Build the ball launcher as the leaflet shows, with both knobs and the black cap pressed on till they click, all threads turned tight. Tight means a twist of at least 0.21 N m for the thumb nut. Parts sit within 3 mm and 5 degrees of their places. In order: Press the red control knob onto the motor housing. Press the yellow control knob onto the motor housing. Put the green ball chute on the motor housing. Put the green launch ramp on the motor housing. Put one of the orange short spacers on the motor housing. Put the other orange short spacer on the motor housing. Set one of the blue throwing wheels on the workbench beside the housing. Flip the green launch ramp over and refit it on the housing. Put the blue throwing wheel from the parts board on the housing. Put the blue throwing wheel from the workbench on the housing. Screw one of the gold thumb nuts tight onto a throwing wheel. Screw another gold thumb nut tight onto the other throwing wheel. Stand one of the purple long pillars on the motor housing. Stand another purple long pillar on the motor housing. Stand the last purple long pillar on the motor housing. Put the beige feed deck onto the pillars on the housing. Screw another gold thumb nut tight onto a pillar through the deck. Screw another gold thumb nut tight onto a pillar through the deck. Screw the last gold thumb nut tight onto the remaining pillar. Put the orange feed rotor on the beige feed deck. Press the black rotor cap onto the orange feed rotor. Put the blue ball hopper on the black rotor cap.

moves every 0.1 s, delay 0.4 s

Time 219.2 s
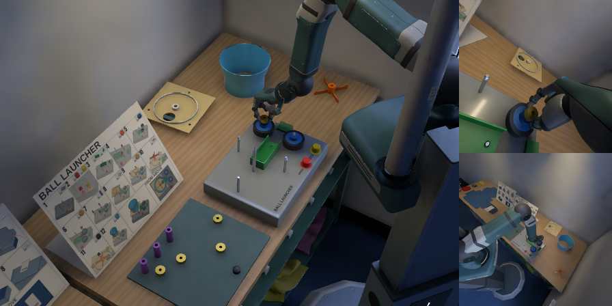C547 R533820582500600500431500572003t503534625i528560625m507544569e567681552

hold
Rt506512497i497490496
Rt500505499i500496499
Rt496498500i504503500
Rt496496500i503504500
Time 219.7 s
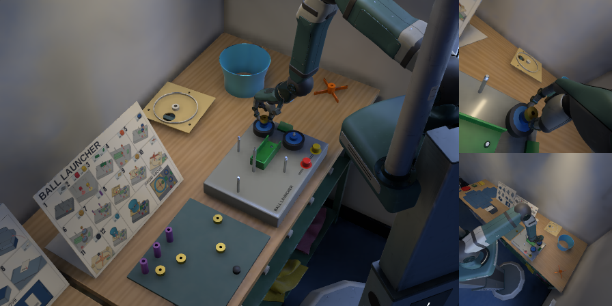C547 R533820582500600500431500572005t505532624i526561625m507544570e567681552

Rt501495500i499506500
Rt507494500i493506500
Rt512495500i489505500
Rt501500500i499500500
Rt499500500i499500500m500500501
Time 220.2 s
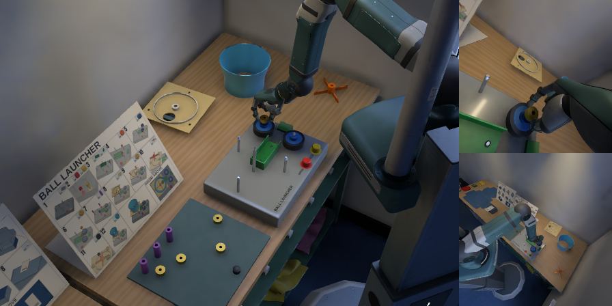C547 R533820582500600500431500572009t501530624i529565625m507544570e567681552

Rt504498500i495500500m499499504
Rt507497500i493501500
Rt506498500
Ri498500500m500500501
R499499500
